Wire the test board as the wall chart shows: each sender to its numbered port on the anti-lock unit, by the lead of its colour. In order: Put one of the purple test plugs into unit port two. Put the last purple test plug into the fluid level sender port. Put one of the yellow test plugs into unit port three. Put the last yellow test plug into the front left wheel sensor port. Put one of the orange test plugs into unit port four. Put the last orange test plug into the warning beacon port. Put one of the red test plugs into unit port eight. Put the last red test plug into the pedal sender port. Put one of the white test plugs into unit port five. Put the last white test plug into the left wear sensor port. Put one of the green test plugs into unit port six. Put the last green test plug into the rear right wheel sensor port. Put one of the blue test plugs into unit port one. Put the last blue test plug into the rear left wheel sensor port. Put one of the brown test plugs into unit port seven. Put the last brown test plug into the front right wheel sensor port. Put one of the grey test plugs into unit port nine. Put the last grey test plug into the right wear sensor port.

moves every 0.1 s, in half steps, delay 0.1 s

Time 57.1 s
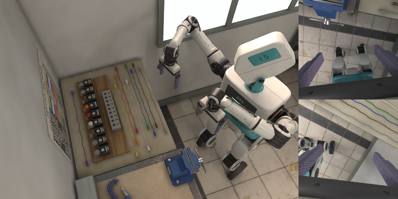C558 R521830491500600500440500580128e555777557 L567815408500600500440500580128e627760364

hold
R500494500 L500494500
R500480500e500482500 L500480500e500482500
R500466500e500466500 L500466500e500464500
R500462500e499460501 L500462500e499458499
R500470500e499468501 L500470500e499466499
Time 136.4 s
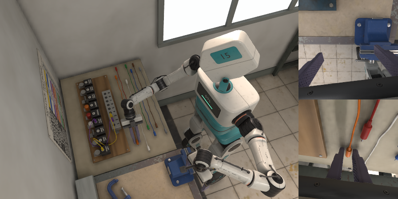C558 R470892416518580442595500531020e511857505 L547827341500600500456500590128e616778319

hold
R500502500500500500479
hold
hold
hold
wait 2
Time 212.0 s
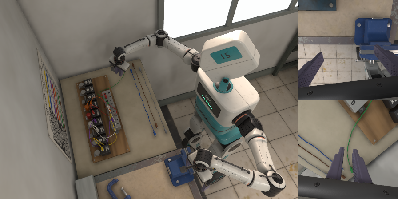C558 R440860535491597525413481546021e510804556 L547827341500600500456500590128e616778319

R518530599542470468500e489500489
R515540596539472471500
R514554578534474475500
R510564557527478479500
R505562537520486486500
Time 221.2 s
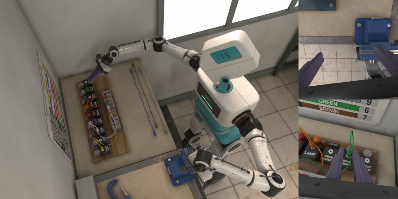C558 R394856515435568464460510591021e512810557 L547827341500600500456500590128e616778319

R597490439484528460500
R596508432482528459500
R596514429482528456500
R594514431482530456500
R593514429482530456500
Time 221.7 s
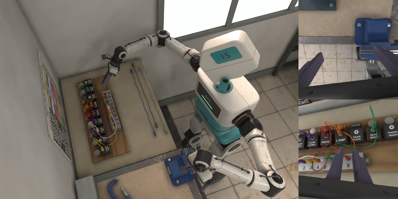C558 R420855499455583468495533594021e514807560 L547827341500600500456500590128e616778319

R592514431481530454500
R592512431481530454500e486496488
R592512431481532454500
R592512434481532454500
R592514434482530453500
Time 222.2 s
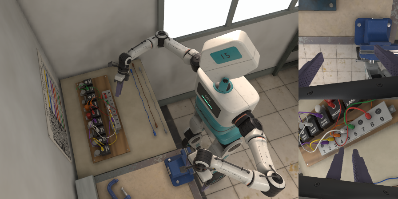C558 R445858481480591463538542583021e511807557 L547827341500600500456500590128e616778319

R590514432482530456500
R593514432482530456500
R594512434482530456500
R594512431481530457500
R594514431482530459500
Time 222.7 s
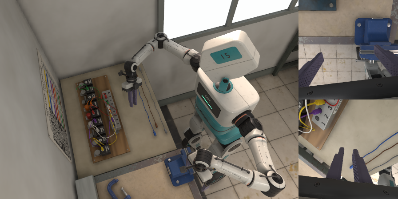C558 R470861462505587451575529560021e511810557 L547827341500600500456500590128e616778319

R594522431484530460500
R592532431484528460500
R572548439484524466500
R547562451488520473500
R526562466490514481500e495522489
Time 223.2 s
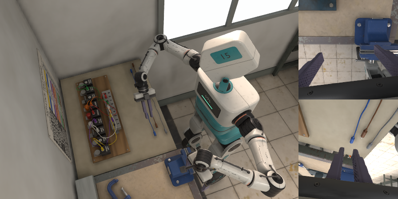C558 R493871445519574436594506535021e511815556 L547827341500600500456500590128e616778319

R512554480495508489500
R502532490
R500514497
hold
hold
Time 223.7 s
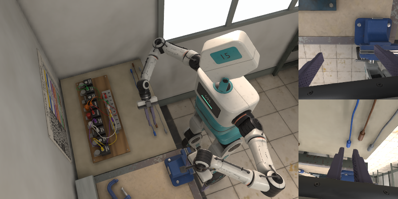C558 R495881441521571432595500530021e510818554 L547827341500600500456500590128e616778319

R506510483
R509522466
R512530461
R512532463
R507530473
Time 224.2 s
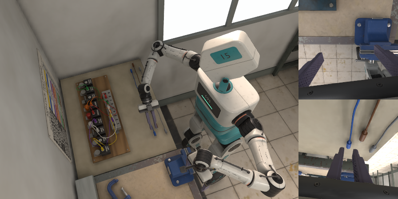C558 R498886434521571433595500530021e507823548 L547827341500600500456500590128e616778319

R504528485
R502524493500500500500
R501518499
hold
hold
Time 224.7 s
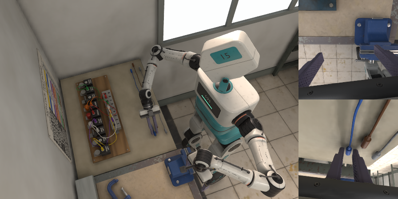C558 R499892431521571433595500530021e506826546 L547827341500600500456500590128e616778319

hold
R500500500500500500479
hold
hold
hold
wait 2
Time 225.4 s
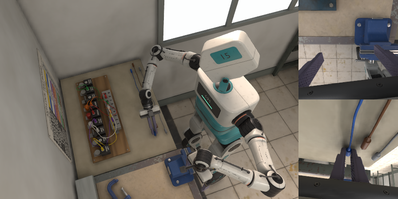C558 R499892431521571433595500530013e506826546 L547827341500600500456500590128e616778319

R499486501
R497462506
R497436511504492510500
R497418511511482523500
R491414511516474531500
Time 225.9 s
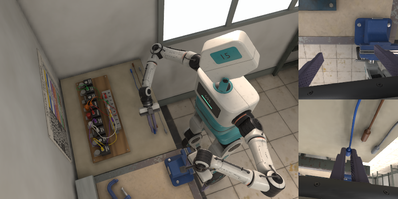C558 R498882433520573435594505534013e505821548 L547827341500600500456500590128e616778319

R481414512521470536500e471456476
R467422515522470537500
R452434513522468540500
R438450510522468540500
R428464509522468543500
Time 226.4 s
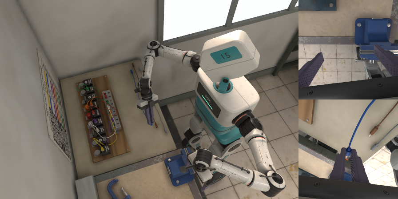C558 R489861436506589455574526562013e497811539 L547827341500600500456500590128e616778319

R423476510522468543500
R423480510522468543500
R423480510522468543500
R425482509522468543500
R425482509522468543500
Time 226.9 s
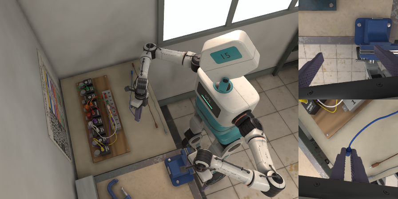C558 R468854439481594472538534586013e493806530 L547827341500600500456500590128e616778319

R423480510522468543500e495482489
R421480510522466543500e497482494
R418480510522468543500e499488496
R418490510522468543500e501494504
R416506511522468543500
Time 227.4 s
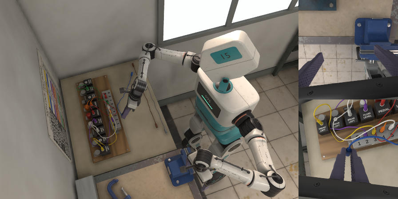C558 R446849442451585480497521598013e492802528 L547827341500600500456500590128e616778319

R428536512519470540500
R452570508518472536500
R479584504512480527500
R496580501505490514500
R503566500
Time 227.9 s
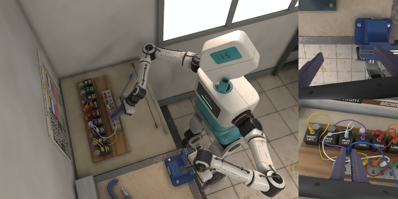C558 R433864444432570479470500595013e494811531 L547827341500600500456500590128e616778319

R501550499
R501534499
hold
hold
hold
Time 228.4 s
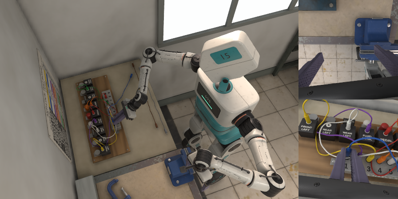C558 R433873443431569479470500595013e494814531 L547827341500600500456500590128e616778319

R499506501499500499500e500496500
R499512501e500496500
R500512503
R501514501
R500518500
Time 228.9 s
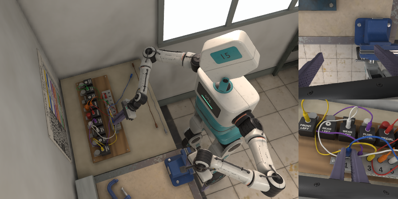C558 R433876444432570478470501595013e494814531 L547827341500600500456500590128e616778319

R500522500501500499500
R503528503501500496500
R503534503503500494500
R506540503504500493500
R507544504506500492500
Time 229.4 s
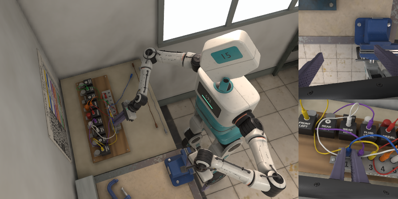C558 R433879443431569478470500595013e494816530 L547827341500600500456500590128e616778319

R508538506
R507536504
R504518504502500493500
R501500501499500496500
R501496501
hold
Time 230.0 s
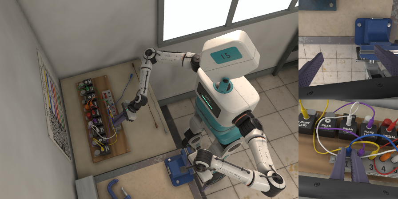C558 R433879443432570478470500595013e494816530 L547827341500600500455500590128e616778319

R501496501500500500500
hold
R500500500
hold
hold
hold
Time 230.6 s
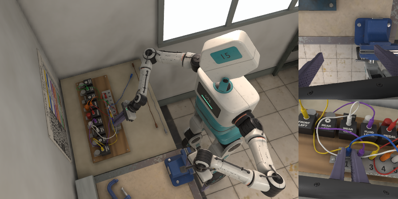C558 R433879443432570478470501595013e494816530 L547827341500600500456500590128e616778319

R501500501500500500510
R500500500500500500508
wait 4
R501498501
R508480503
R515456507
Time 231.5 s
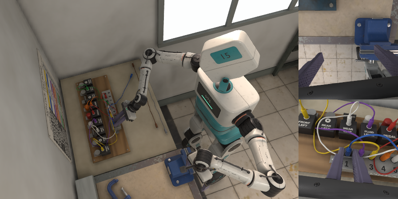C558 R433878444432570478470500595021e494815531 L547827341500600500456500590128e616778319

R525430512504498496500
R534412515509494489500
R535410533517488483500
R536422557523482478500
R530454582529480472500e519454543
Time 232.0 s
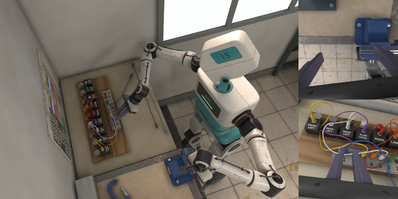C558 R441857450440578480463495593021e497804538 L547827341500600500456500590128e616778319

R522486601532478469500e525466543 Le500502500
R517506606533476468500
R512514608533476468500
R511516606533478468500
R511516603534478467500
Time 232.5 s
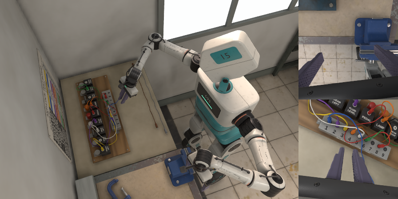C558 R446855477467594496441483579021e502799547 L547827341500600500456500590128e616778319

R511516603534476467500
R511518603536476468500
R511518603536476468500
R511516603536476468500
R513518605534476469500e496496493
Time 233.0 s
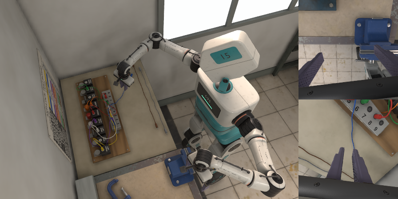C558 R449860506496597522419483557021e502799547 L547827341500600500456500590128e616778319

R511518606534476469500
R511526606533478471500
R514542601532478472500
R513556582527480476500
R509562558522484479500
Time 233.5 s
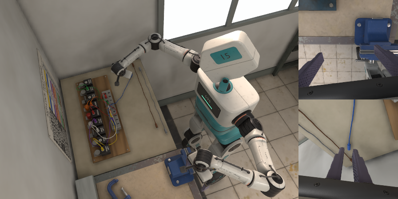C558 R453868534514585551406495534021e501802546 L547827341500600500456500590128e616778319

R505560534514490486500
R504550518509494494500
R504530510504496499500
hold
hold
